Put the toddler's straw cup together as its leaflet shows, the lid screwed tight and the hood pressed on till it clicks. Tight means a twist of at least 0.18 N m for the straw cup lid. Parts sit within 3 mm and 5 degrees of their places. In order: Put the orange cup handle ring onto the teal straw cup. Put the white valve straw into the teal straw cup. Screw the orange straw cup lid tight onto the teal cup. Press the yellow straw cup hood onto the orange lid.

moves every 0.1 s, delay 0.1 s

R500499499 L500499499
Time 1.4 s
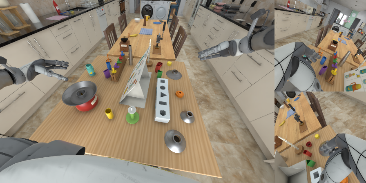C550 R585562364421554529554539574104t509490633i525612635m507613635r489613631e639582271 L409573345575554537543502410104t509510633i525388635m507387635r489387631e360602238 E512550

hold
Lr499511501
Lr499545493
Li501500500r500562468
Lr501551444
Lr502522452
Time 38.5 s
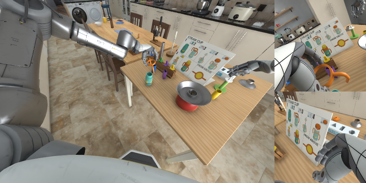C550 R650592361442579518554521582023t515531634i525570635m507571635r489543571e653563243 L525592394527596501418523447054t513486634i526416635m506415635r489453560e424511337 E512550

R542515521501505486500 L504518512495496517500t500484498
R541515522501506486500 L503521511496496514500t500485498e572482494
R539514522501506487500 L502527506497497510500t500485498e546505502
R537513521501505487500 L500534502499499506500t500485498e521521509
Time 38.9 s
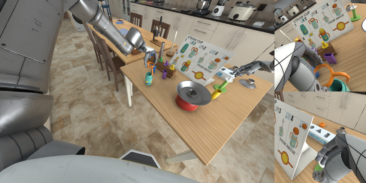C550 R669600370459589522563510577023t515531634i525570635m507571635r489543571e649566254 L525602398507600495419502442054t513485634i526416635m506415635r489453560e450501335 E512550

R530510517502504488500 L499532499500500503500t500485498e507526512
R520507512501503491500 L499524498t500485498e502522510
R511503506501502495500 L499513497t500485498
R504500502 Lt500485498
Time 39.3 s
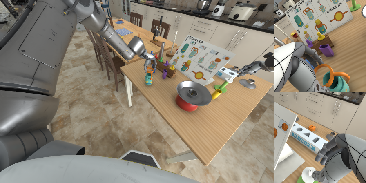C550 R681604375471593524566501575023t515531634i525570635m507571635r489543571e647567260 L525613398504600494419500442054t513485634i526416635m506415635r489453560e451509339 E512550

R499499500 Lt500485498
L499499499t500485498
Lt500485498
Lt500485498
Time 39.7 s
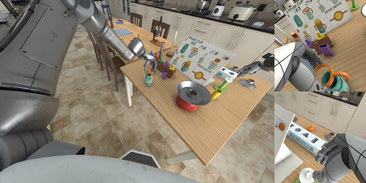C550 R681604376472593525566500575023t515531634i525570635m507571635r489543571e647568261 L525613398504600495419500442054t513485634i526416635m506415635r489453560e451510339 E512550

Lt500485498
R497497500 L498500499t500485498
Lt499485498
L498499499t499485498
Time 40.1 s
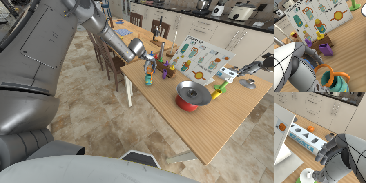C550 R681604376472593525567500575023t515531634i525570635m507571635r489543571e647568261 L525613398504600495419500442054t513486634i526416635m506415635r489453560e450510339 E512550

Lt499485498
Lt499485498
Lt499485498
L499500497t499485498
L499501496t499485498
L498503495501501500500t499485498
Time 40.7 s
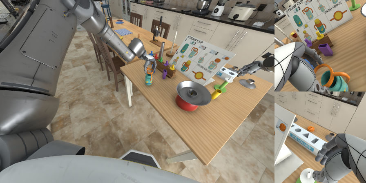C550 R681604376472593525567500575023t515531634i525570635m507571635r489543571e647568261 L525613398504600495419500442054t513486634i526416635m506415635r489453560e450510339 E512550

L498505493t499485498
L498506494501501500500t499485498
L499506496t499485498
L500507497t499485498
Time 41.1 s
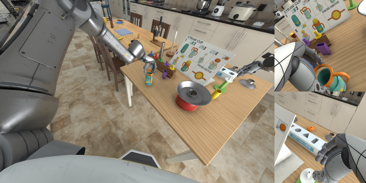C550 R681604376472593525567500575023t515531634i525570635m507571635r489543571e647568261 L525616396504600496418501443054t513486634i526416635m506415635r489453560e447513340 E512550

L499508498t499485498
L498509499t499485498
L498509499t499485498
L499510499t499485498
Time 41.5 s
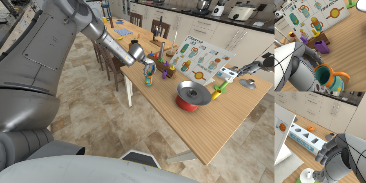C550 R681604376472593525567500575023t515531634i525570635m507571635r489543571e647568261 L525621396504600496418501443054t513486634i526416635m506415635r489453560e446517342 E512550

L499509499t499485498
L499507499t499485498
L499504499t499485498
Lt499485498
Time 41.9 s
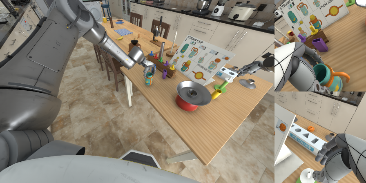C550 R681604376472593525567500575023t515531634i525570635m507571635r489543571e647568261 L525624396504600496418501443054t513486634i526416635m506415635r489453560e445520343 E512550

Lt499485498
Lt499485498
Lt499485498
Lt499488499i499506500m500505499
R497500498 L499500499t500496500i500502500m500502500
R495503498 Lt500501500i500499500m500499500
R493507499
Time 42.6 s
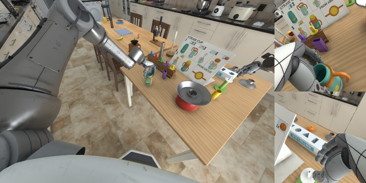C550 R680605376472593525567500575023t515531634i525570635m507571635r489543571e647568260 L525624396504600496418501443056t512487634i526415635m506414636r489453560e445520343 E512550

R492511500 Li500499500m500499500
R492513501 Lt500501500i500499500m500499500
R493513502t500501500i500498500m500498500 L498500499t500503500i500497500m500497500
R494513502t501504500i500495500m500495500 Lt499506500i500493500m500493500r500501503
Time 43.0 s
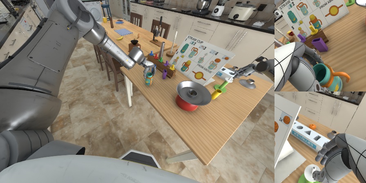C550 R678611377472593525567500575023t515531634i525570635m507570635r489543571e646572260 L525624396504600496418501443060t512488634i526413635m506412635r489453560e445520343 E512550

R494512502 Li500493500m500493500r500501506
R496509501500500499500t501504500i500495500m500495500 Lr500501506
R497505500t501504500i500495500m500495500 Lt500501500r500501506
Ri500495500m500495500 Lr500502505
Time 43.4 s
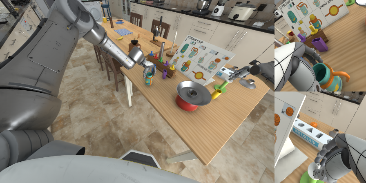C550 R676616378472593525566500575011t516536634i525563636m507563635r489543571e645574261 L525624396504600496418501443071t511493634i526406635m506406635r489455567e445520343 E512550

Rt501503500i500495500m500495500
Rt501503500i500495500m500495500 Lt500499500r500501502
Rt500499500m500497500
Rt500504499i499498499m500499499r500501499
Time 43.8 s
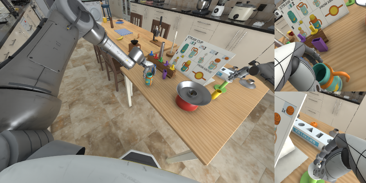C550 R676616378472593525566500575006t516537635i526559636m507559636r489543571e645574261 L525624396504600496418501443071t511493634i526406635m506405635r489457571e445520343 E512550

Rt501510497i499497498m500498498r500501497
Rt501513496i499496498m500496497
Rt501511497r500500497
Rt501511497i499494498m499494497r500500497
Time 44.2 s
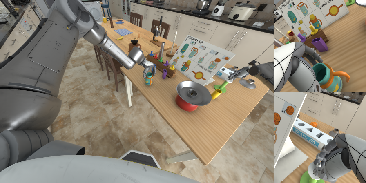C550 R676616378472593525566500575004t517539634i526559635m507560635r489544568e645574261 L525624396504600496418501443071t511493634i526406635m506405635r489457571e445520343 E512550

Rt501510497r500500497
Rt501510497r500501497
Rt501510497r500501497
Rt501510497r500501497
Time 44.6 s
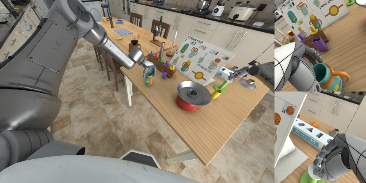C550 R676616378472593525566500575004t517539634i526558635m506560635r489545564e645574261 L525624396504600496418501443071t511493634i526406635m506405635r489457571e445520343 E512550

Rt501510497r500501497
Rt501510497
Rt501510497r500501498
R499496499t501510497 L499497499
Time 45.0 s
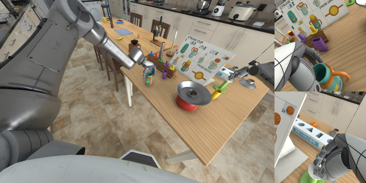C550 R676616378473593525566500575004t517539634i526558635m506560635r489546561e645574261 L525624396504600496418501443071t511493634i526406635m506405635r489457571e445520343 E512550

R499493499t500510497 L499493499
R499484498t500510497 L498485499
R499473498t500510497 L497475500
R498461498t500510497 L491468499
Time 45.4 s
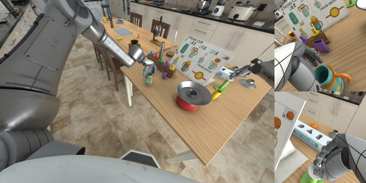C550 R676609377473593525567500575004t517539634i526558635m506560635r489546560e646571260 L525618396504600496418501443071t511493634i526406635m506405635r489457571e446515341 E512550

R498452499t500510497e502477506 L482465498
R496448499t500511497 L471467498
R491450499t500510497 L461472496
R482460499500499500500t500510497 L454475495
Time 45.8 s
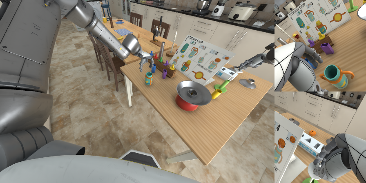C550 R675588378473593525567500575003t517540634i526559635m506559635r489546560e647561261 L513604395504600497418501443071t511493634i526406635m506405635r489457571e438501335 E512550

R470473498500498500500t500510497m500495498 L451477495e462487488
R459485497499497499500t500510497 L452479495e457495489
R450494497499497499500t500510497 L452482496e460498488
R446499497499497499500t500510497 L460485496e469499489
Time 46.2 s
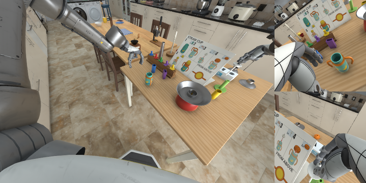C550 R658581377473593524564499577003t517540634i526559635m506559635r489546560e649560259 L493595394504600497418502443071t511493634i526406635m506405635r489457571e419497329 E512550

R446500497t500510497 L472489497e480500493
R445500497499497500500t500510497 L484493498
R445501497499497500500t500510497
R445501497499497500500t500510497i498494498
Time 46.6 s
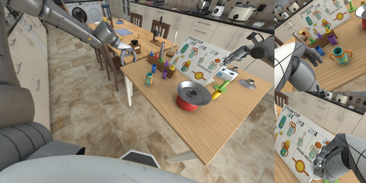C550 R635581376474594522562499579003t517540634i526559635m506559635r489546560e648562260 L486592393504600496418501443071t511493634i526406635m506405635r489457571e413496326 E512550

R445500497499497500500t500510497
R444499497499497500500t500510497
R445499497499497499500t500510497e490505520 L498499499
R445500497499497499500t500510497e488503523
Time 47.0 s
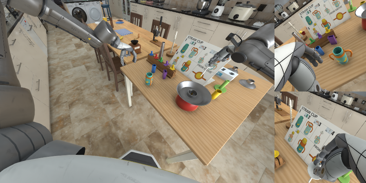C550 R611581375474595520558499581003t517540634i525559636m506559635r489546560e645565267 L485592393504600496418501443071t511493634i526406635m506405635r489457571e413496326 E512550

R445499497499497500500t499510497e486505525
R445499497499497500500t499510497e483505528
R446499497499497500500t499510497
R446499498499497499500t499510497
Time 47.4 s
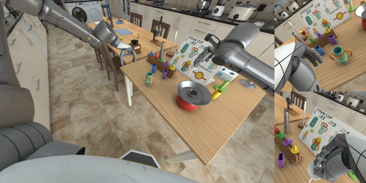C550 R587581374474595518555499583003t517540634i525559636m506559635r489546560e639566278 L485592393504600496418501443071t511493634i526406635m506405635r489457571e413496326 E512550

R446500500499497499500t499510497
R448501505t499510497
R450503511499497500500t499510497
R451506517499497499500t499510497e466501533
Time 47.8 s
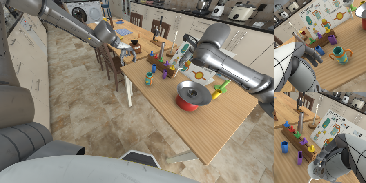C550 R564582376475595516552500586003t517540634i525559636m506559635r489546560e626569292 L485592393504600496418501443071t511493634i526406635m506405635r489457571e413496326 E512550

R452507521500497499500t499510496e464499532
R453507523500497499500t499510496
R453507523t499510497
R454507523500498500500t499510497
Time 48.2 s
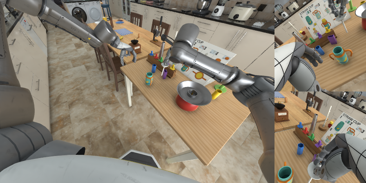C550 R543586386476596513549500587003t517540634i525559636m506559635r489546560e610568305 L485592393504600496418501443071t511493634i526406635m506405635r489457571e413496325 E512550

R457507522500497500500t499510497
R465505518t499510496
R476503512501499500500t499510496m500496498e477496511
R487501506t498510497
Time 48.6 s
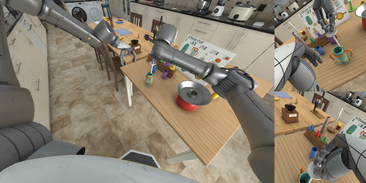C550 R527589394476596512546501589003t517540633i525559636m506559635r489546560e595567313 L486592393504600496418501443071t511493634i526406635m506405635r489457571e414496325 E512550

Rt498510497
R501500499t498510497
Rt498510497
Rt498510497
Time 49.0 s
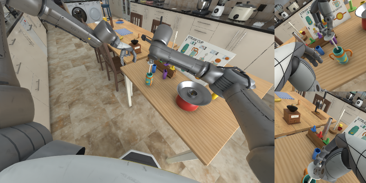C550 R525589395476596512546500589003t517540634i525559636m506559635r489546560e594567314 L485592393504600496418501443071t511493634i526406635m506405635r489457571e413496325 E512550

Rt498510497
Rt498510497
R503499499t498510497 L502498498
R504500499t498510497 L503498498
Rt498510496
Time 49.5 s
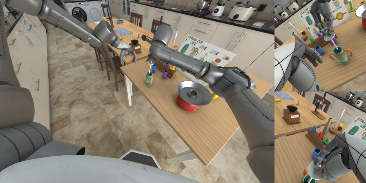C550 R526589395476596512546500589003t517540634i525559636m506559635r489546560e595567313 L486592393504600496418501443071t511493634i526406635m506405635r489457571e414496325 E512550

Rt498510496
Rt498510497
Rt498510497
R500500498501500499500t498510497
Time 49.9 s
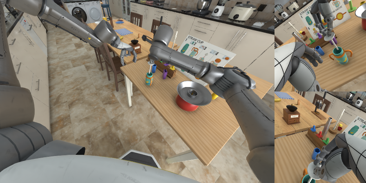C550 R526589395476596512546500589003t517540634i525559636m506559635r489546560e595567313 L486592393504600496418501443071t511493634i526406635m506405635r489457571e414496325 E512550

R500502497503500497500t498510497
R499508497505500496500t498510497
R498515497506500496500t497510497
R499524498505500497500t497510497
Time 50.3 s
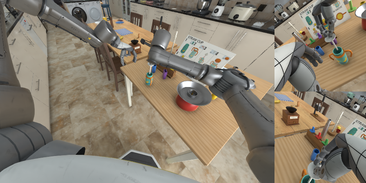C550 R526593395481596519546492589003t517540634i525559636m506559635r489546560e595570313 L486592393504600496418501443071t511493634i526406635m506405635r489457571e414496325 E512550

R500532498t497510497
R501535498t497510497
R501531499501500500500t497510497e500516495
R501523499t497510496
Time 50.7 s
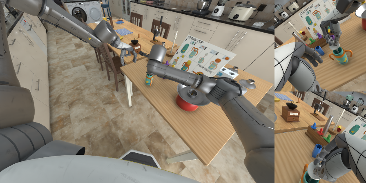C550 R526608395483596521545489588003t517539634i525559636m506559635r489546560e595578310 L486591393504600496418501443071t511493634i526406635m506405635r489457571e414496325 E512550

R501516498t497510496
R501510498t497510497
R501507499t497509497
R500504499t497510497
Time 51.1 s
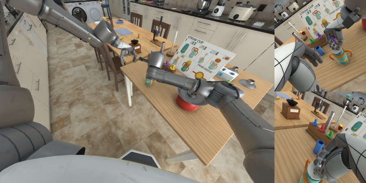C550 R526613395483596521545489588003t517539634i525559636m506559635r489546560e595582309 L486591393504600496418501443071t511493634i526406635m506405635r489457571e414496325 E512550

R500502499t497510497
Rt497510497
Rt497510497
Rt497510497
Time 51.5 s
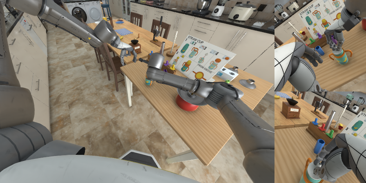C550 R526614395482596521545489588003t517540634i525559636m506559635r489546560e595582309 L486591393504600496418501443071t511493634i526406635m506405635r489457571e414496325 E512550

Rt497510497
Rt497509497m500497499
R501500499t499504499i499497499m500499500
Rt500499500i500501500m500500499
Rm500501500
Rt500499500i500501500
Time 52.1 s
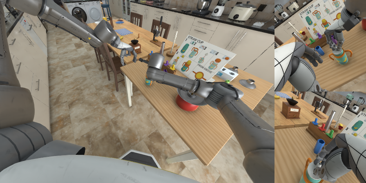C550 R526614395482596521545489588006t516538634i526561636m506560635r489546560e595582309 L486591393504600496418501443071t511493634i526406635m506405635r489457571e414496325 E512550

Rt500499500m500501500
Rt500498500i500502500m500503500
R501497498t499494500i500507500m500508500r500499502
R502493497t499492500i500511499m500510500r500499505
R504484495t499495500i500508499r500497507
R506474493r500498507e507486502
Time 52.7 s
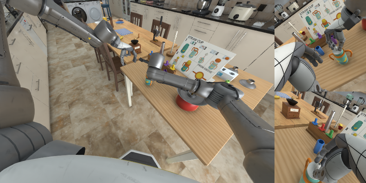C550 R526613394482596521545489588022t515531634i526569635m506569635r489545564e596581309 L486591393504600496418501443071t511493634i526406635m506405635r489457571e414496325 E512550

R513471490r500499505
R521473486499500499500t500499500m500501500r500500503
R532481483498500499500t499496500i500504500m500504500r500500502
R541490480498500499500t499493500i500507500m500508500e534494483
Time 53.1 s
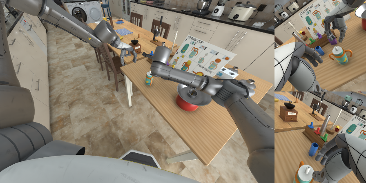C550 R533601390483596521545489588026t515530634i526571635m506571635r489543570e605576306 L486592393504600496418501443071t511493634i526406635m506405635r489457571e414496325 E512550

R547497479498500498500t498490500i500510500m500510500e538497477
R549500478497500498500t498490500i500511501m500511500e538497474
R549501478497500498500t498489500i500511501m500511500e537496472
R548500478t498489500i500510500m500510500e536497469 L500499499
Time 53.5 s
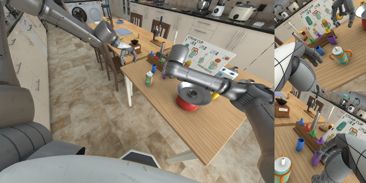C550 R553600381485597518545490589050t513518634i526584636m506584635r489543571e621574295 L486592393504600496418501443071t511493634i526406635m506405635r489457571e414496326 E512550

R548500478498500498500t499491500i500508500m500508500e534495468
R548500478497500498500e532492467
R548500478497500498500i500502500e530490466
R548500478e528490464
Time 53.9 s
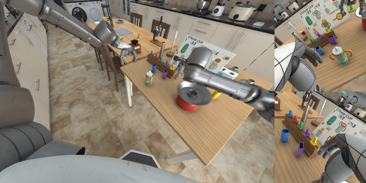C550 R575601371488598515545492589070t512508634i526594636m507594635r489543571e636571279 L486592393504600496418501443071t511493634i526406635m506405635r489457571e414496326 E512550

R548501478498500499500e526490462
R547500478497500498500e523487463
R547500478e521485462
R547499479498501498500e519483462
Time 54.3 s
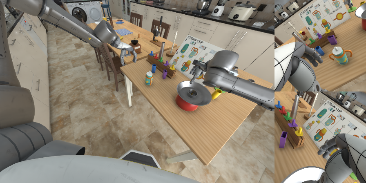C550 R596601362490599512544493589070t512508634i526594636m506594635r489543571e647565261 L486592393504600496418501443071t511493634i526406635m506405635r489457571e413496326 E512550

R547500478498501498500
R547500478498500498500
R547500481498500498500
R547500485498500499500
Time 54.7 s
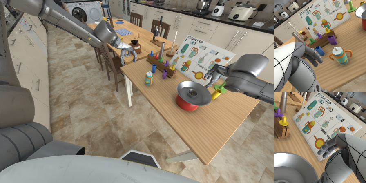C550 R617602353493599509545495589070t512508634i526594636m506594635r489543571e654557244 L486591393504600496418501443071t511493634i526406635m506405635r489457571e413496326 E512550

R545502495498500499500
R543503507498500498500
R542504518498501498500
R541504526498501498500
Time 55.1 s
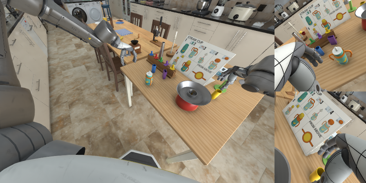C550 R637603353495600506544497590070t512508634i526594636m506594635r489543571e654554241 L486591393504600496418501443071t511493634i526406635m506405635r489457571e414496326 E512550

R540505529499500497500e494509527
R540505530499500497500e492509531
R540505530499501497500e490509534
R540504530499501497500
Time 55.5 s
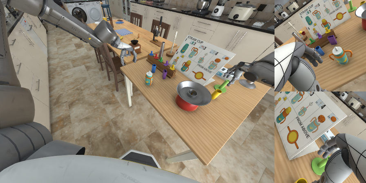C550 R656606366497600503545499590070t512508634i526594636m506594635r489543571e651558253 L486592393504600496418501443071t511493634i526406635m506405635r489457571e413496326 E512550

R538504529
R536504528499500497500
R528503522
R518501514
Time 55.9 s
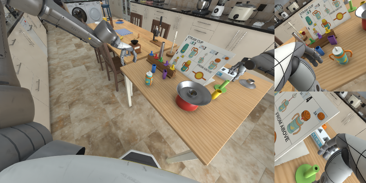C550 R673609378499600500545501590070t512508634i526594636m506594635r489543571e645560268 L486591393504600496418501443071t511493634i526406635m506405635r489457571e413496326 E512550

R508500507
hold
hold
R499499499500500499500
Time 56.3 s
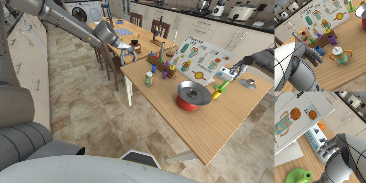C550 R677609381500600501545500589070t512508634i526594636m506594635r489543571e643560271 L486591393504600496418501443071t511493634i526406635m506405635r489457571e413496326 E512550

hold
hold
R498498499 B499497500
B495489500
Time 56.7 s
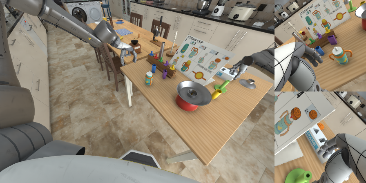C550 R677609381500600500545500589070t512508634i526594636m506594635r489543571e644560271 L486592393504600496418501443071t511493634i526406635m506405635r489457571e414496325 E512550

B491479500
B487470500
B484462499
B481454499
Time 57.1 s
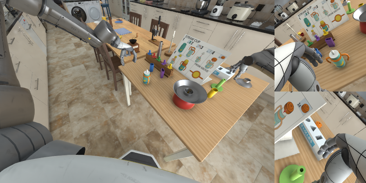C550 R678609380501600500545499589070t512508634i526594636m506594635r489543571e646560269 L486592392504600496418501443071t511493634i526406635m506405635r489457571e416496324 E512550

B478448500
B476443500
B475441500
B474440500
